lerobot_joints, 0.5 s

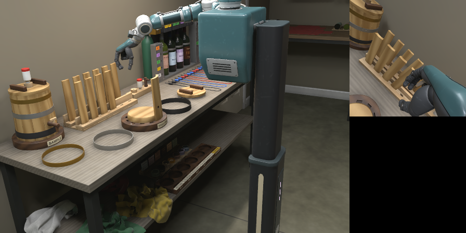R joints 98 50 -106 88 73 -48 39, 662 -203 257, 1 2 -100, 99 17 1, 30, tips 15 24 125, 24 69 125, 6 69 126, -10 41 65, -22 39 59. Torso joints 840. Base. Camera -405 1152 676, 47 -80 -37, -87 -49 -4
{"j1.pos": 97.6, "j2.pos": 49.6, "j3.pos": -105.9, "j4.pos": 88.3, "j5.pos": 73.1, "j6.pos": -47.6, "j7.pos": 38.5, "grip.pos": 31, "thumb_x.pos": 15.2, "thumb_y.pos": 24.1, "thumb_z.pos": 124.8, "index_x.pos": 23.8, "index_y.pos": 69.4, "index_z.pos": 125.3, "middle_x.pos": 6.2, "middle_y.pos": 69.3, "middle_z.pos": 125.5, "ring_x.pos": -10.3, "ring_y.pos": 40.5, "ring_z.pos": 65.5, "little_x.pos": -21.7, "little_y.pos": 38.6, "little_z.pos": 59.4, "t1.pos": 839.8, "forward.pos": 0.0, "left.pos": 0.0, "turn_left.pos": 0.0}

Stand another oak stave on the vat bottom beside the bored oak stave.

{"j1.pos": 93.1, "j2.pos": 32.0, "j3.pos": -103.5, "j4.pos": 57.0, "j5.pos": 78.9, "j6.pos": -47.8, "j7.pos": 33.3, "grip.pos": 32, "thumb_x.pos": 15.4, "thumb_y.pos": 24.2, "thumb_z.pos": 124.8, "index_x.pos": 23.7, "index_y.pos": 69.5, "index_z.pos": 125.2, "middle_x.pos": 6.1, "middle_y.pos": 69.6, "middle_z.pos": 124.9, "ring_x.pos": -10.3, "ring_y.pos": 39.7, "ring_z.pos": 66.0, "little_x.pos": -21.4, "little_y.pos": 38.7, "little_z.pos": 59.8, "t1.pos": 843.0, "forward.pos": 0.0, "left.pos": 0.0, "turn_left.pos": 0.0}
